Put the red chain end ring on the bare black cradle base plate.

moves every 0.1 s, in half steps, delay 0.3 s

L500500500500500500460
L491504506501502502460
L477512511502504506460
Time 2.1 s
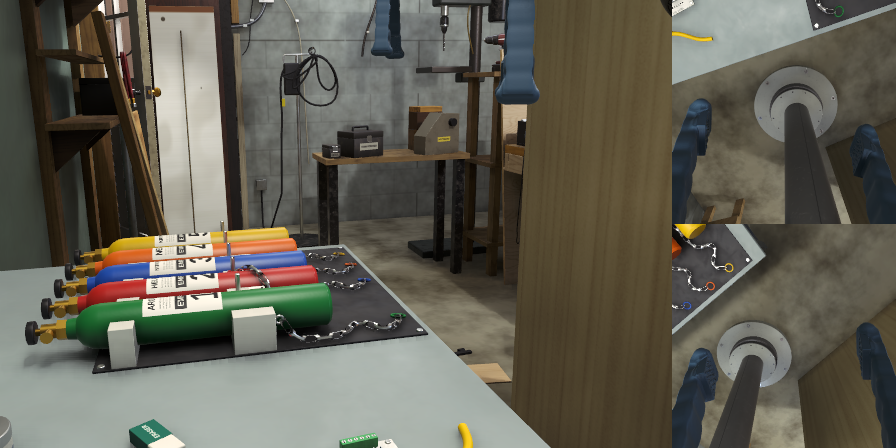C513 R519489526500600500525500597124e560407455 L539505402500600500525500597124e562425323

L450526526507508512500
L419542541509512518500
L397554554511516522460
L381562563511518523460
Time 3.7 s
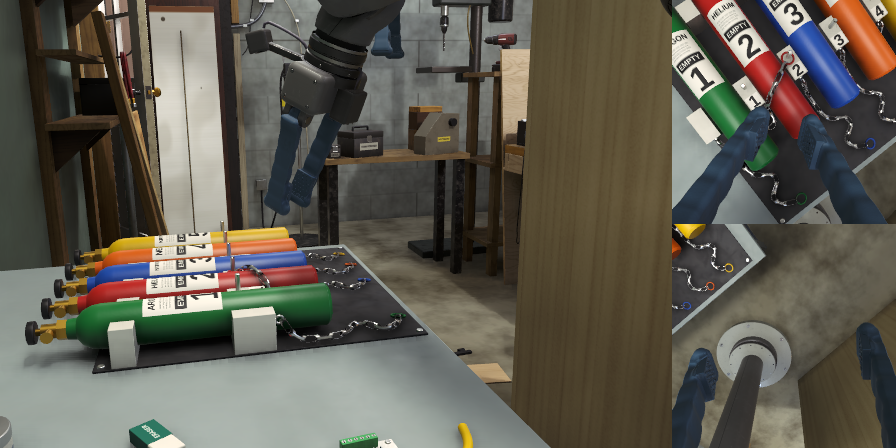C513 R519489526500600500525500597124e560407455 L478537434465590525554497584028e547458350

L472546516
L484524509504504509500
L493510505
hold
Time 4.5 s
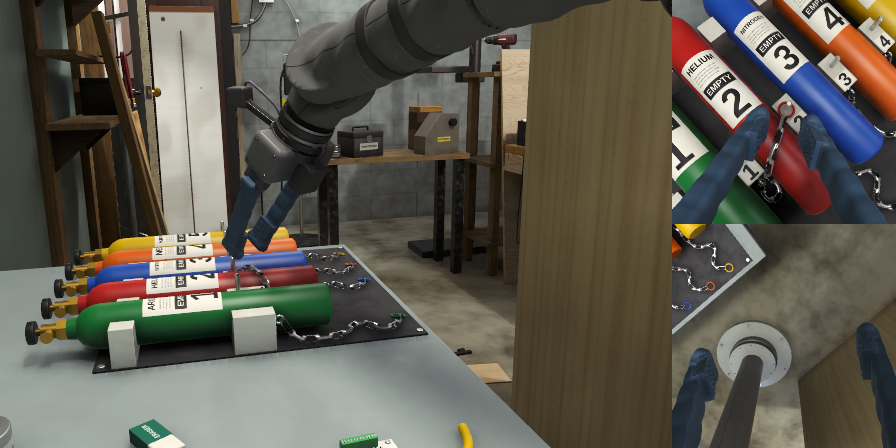C513 R519489526500600500525500597124e560407455 L466550441455582535562500578028e547475356

L500508496
L502514495
L501514497
L502514499
L500514500
L500514500
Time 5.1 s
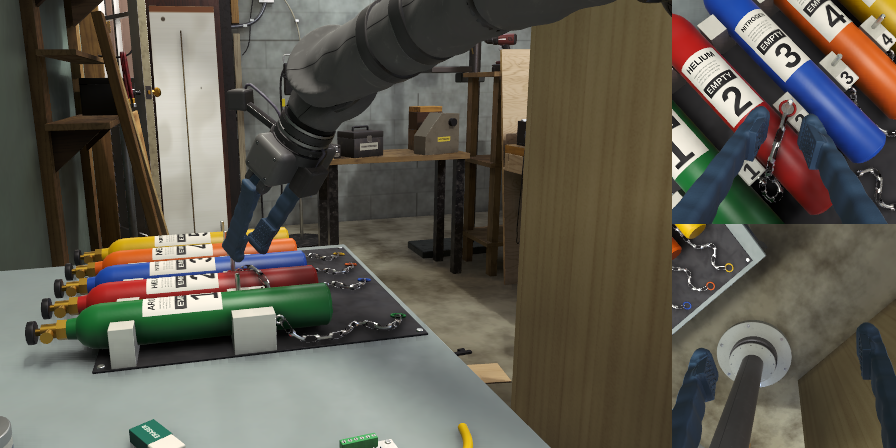C513 R519489526500600500525500597124e560407455 L466551440455582535562500579028e547475356

L500514500
L500512500
L500512500
L500512500
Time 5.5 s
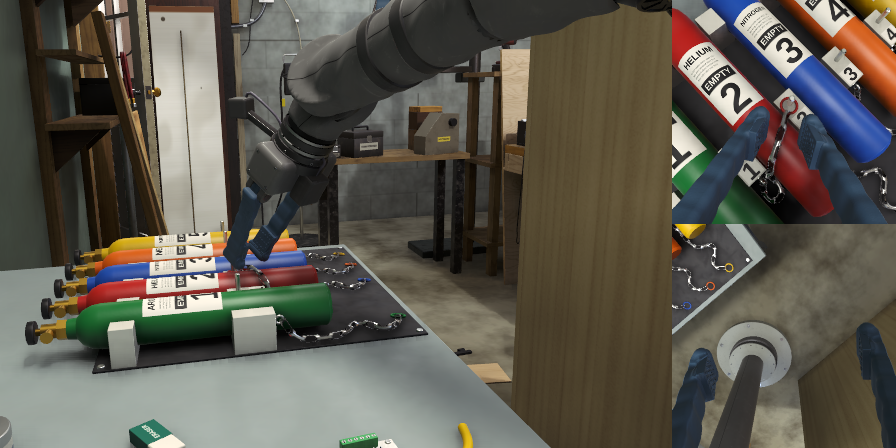C513 R519489526500600500525500597124e560407455 L466554440455582535562500578028e547477356

L500514500
L500500500
hold
hold
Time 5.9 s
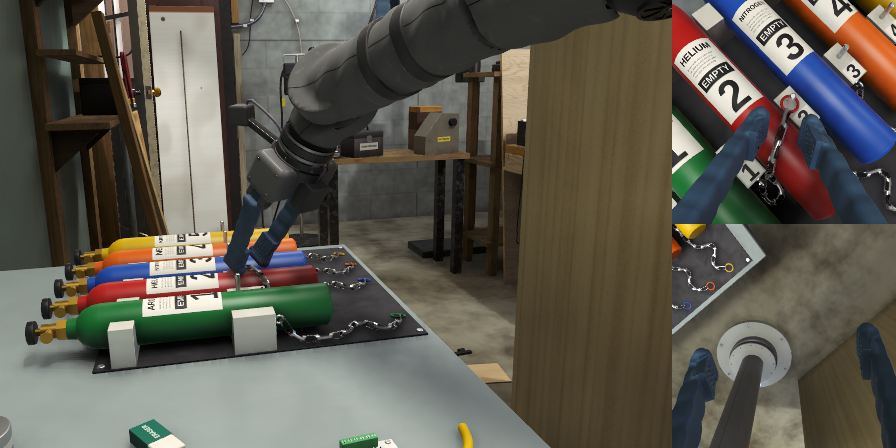C513 R519489526500600500525500597124e560407455 L466556440455582535562500578027e547478356

hold
hold
hold
L500502500500500500479
L499504498
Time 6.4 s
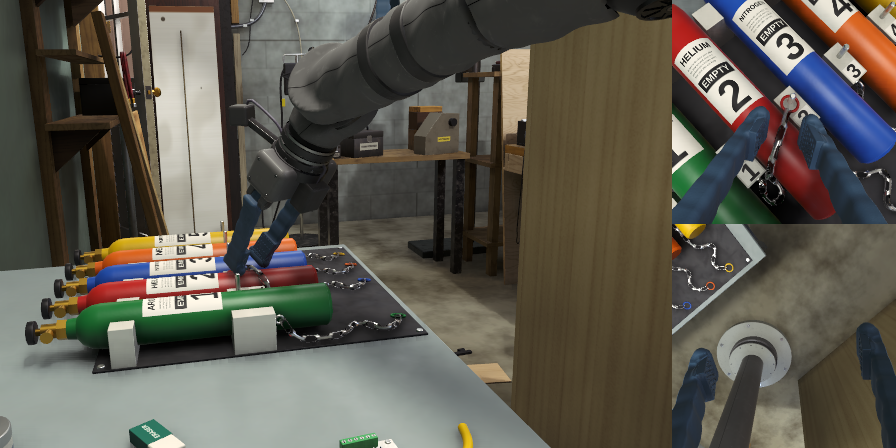C513 R519489526500600500525500597124e560407455 L466556440455582535562500578028e547478356

hold
hold
hold
hold
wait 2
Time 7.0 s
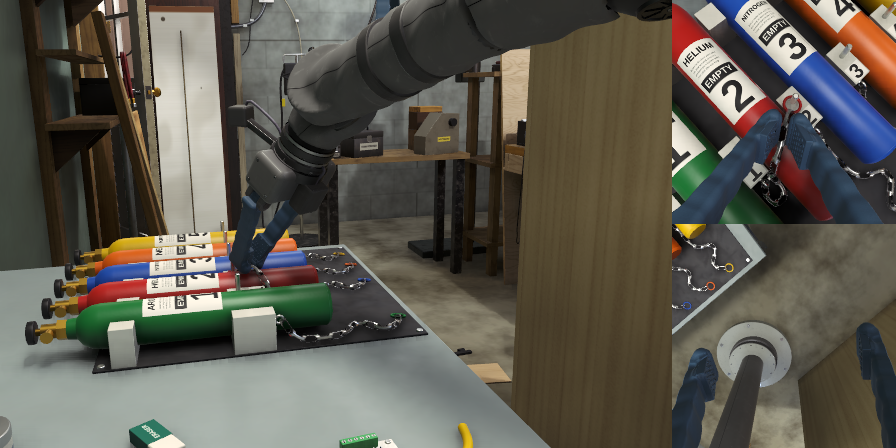C513 R519489526500600500525500597124e560407455 L466556440455582535562500579006e547478356

hold
L500490504
L497476508502496499500
L488458513500492500500
L483448517500490500500
L480442521500488500500
L481442523500488500500
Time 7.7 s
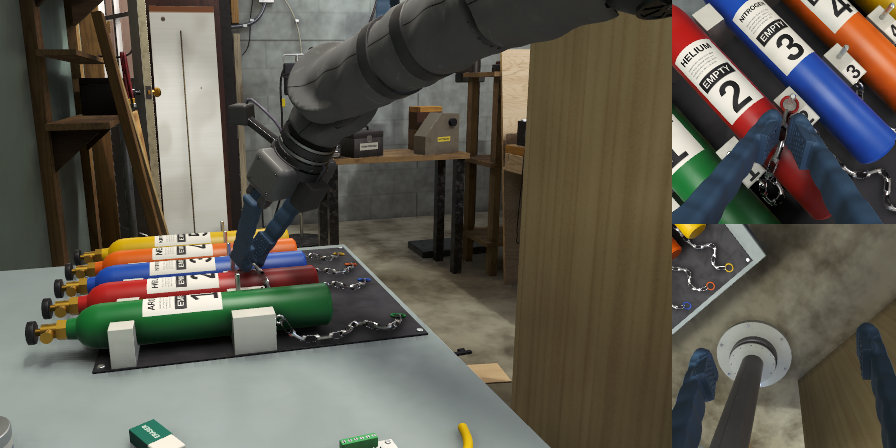C513 R519489526500600500525500597124e560407455 L466555440455582535562500579006e547477357

L483444517500490500500
L490452513500492500500
L494468507
hold
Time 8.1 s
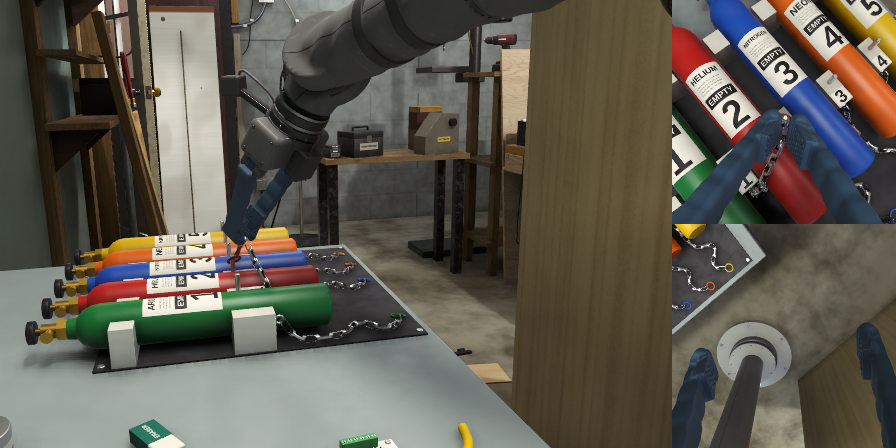C513 R519489526500600500525500597124e560407455 L463546443453582532557500582006e547472361

hold
L498498501
hold
hold
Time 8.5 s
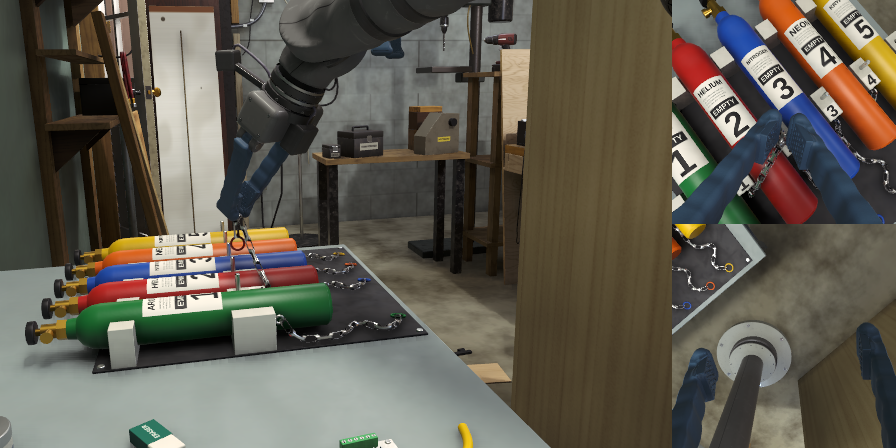C513 R519489526500600500525500597124e560407455 L462540445452582531554500584006e547469364

hold
hold
hold
hold
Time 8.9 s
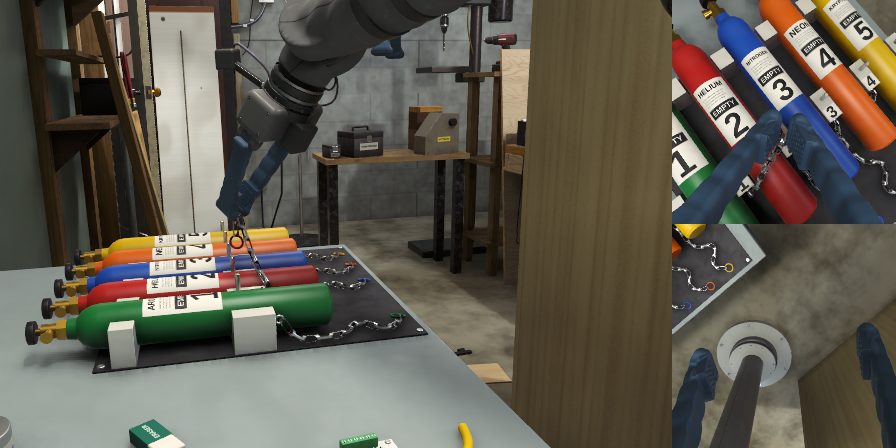C513 R519489526500600500525500597124e560407455 L461539445452582531554500584006e547469364

hold
hold
L516502498500504500500
L536502494500508500500
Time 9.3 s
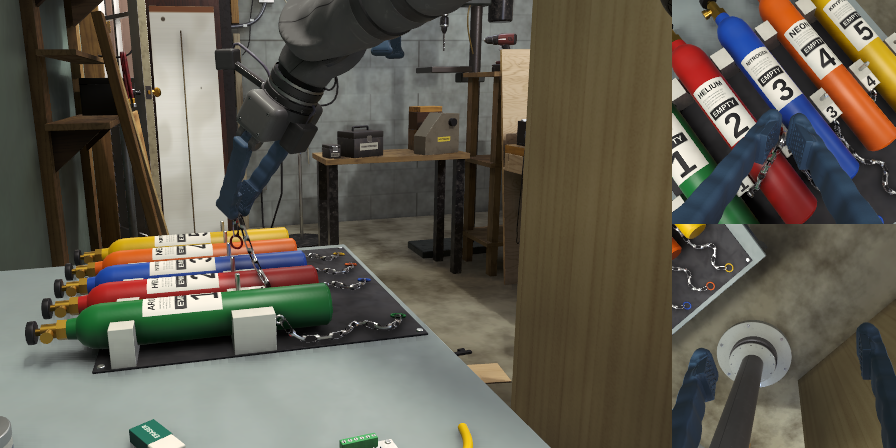C513 R519489526500600500525500597124e560407455 L461539445452582531554500584006e547469364

L569504490500514500500
L597506483500520500500
L617508481500522500500
L626512482500524500500
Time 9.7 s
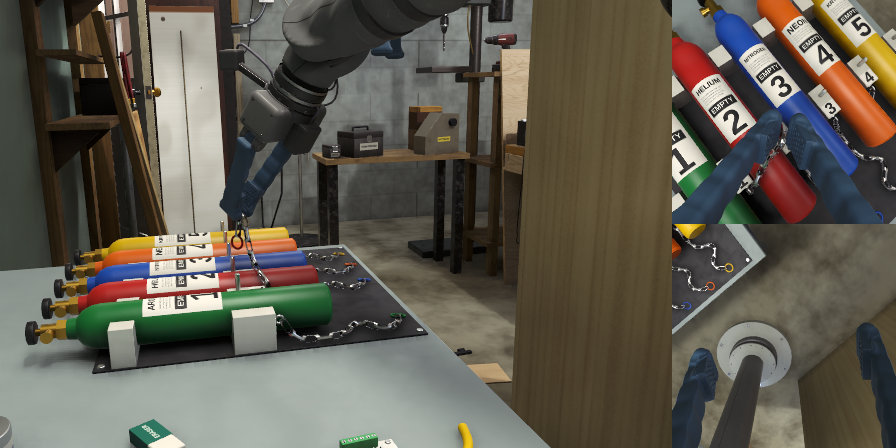C513 R519489526500600500525500597124e560407455 L464540445452582532555500583006e547468362

L624522487499524498500
L616536495499526498500e505508442
L598552504501526497500e502526462
L581564515501524497500e502540482
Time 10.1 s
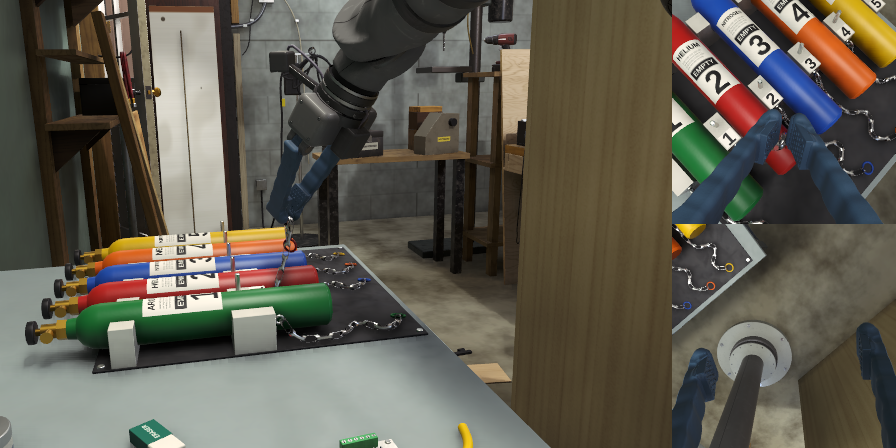C513 R519489526500600500525500597124e560407455 L480541442455581537564501577006e547463348

L565572522499524498500
L552576522499524498500
L535574512499524498500
L518568497502524499500
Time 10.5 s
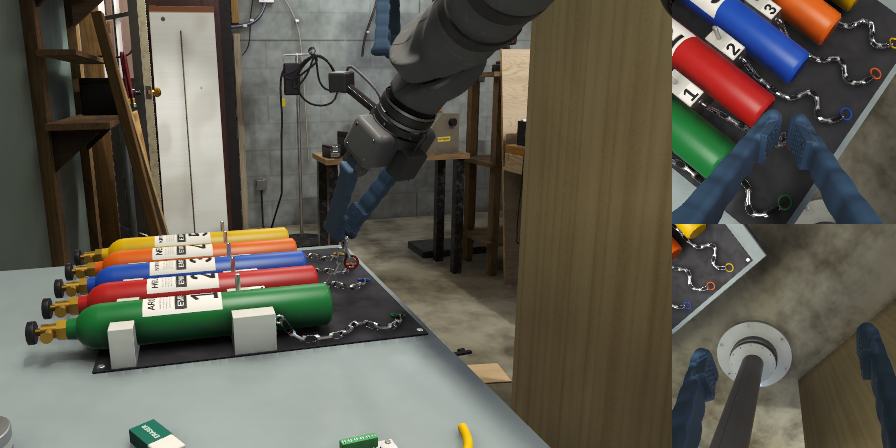C513 R519489526500600500525500597124e560407455 L497548442461582543574500567006e547465340

L503556486502522499500
L494542479500516500500
L491526484500510500500
hold
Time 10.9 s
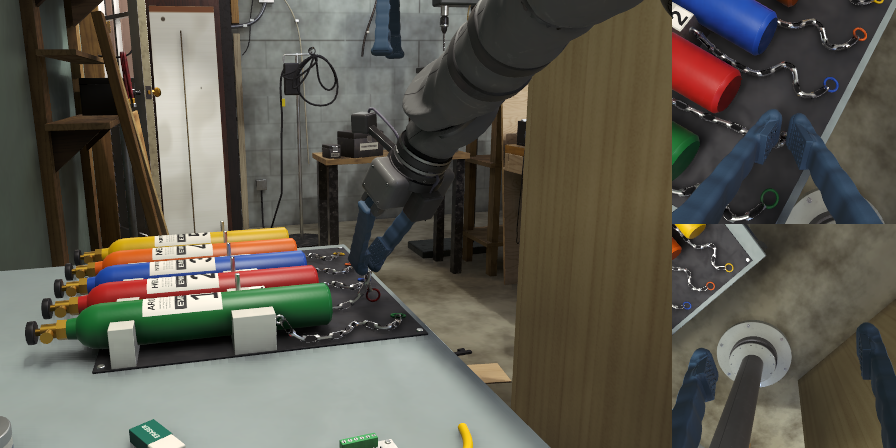C513 R519489526500600500525500597124e560407455 L504560445468582547583500556006e547473341

hold
hold
hold
hold
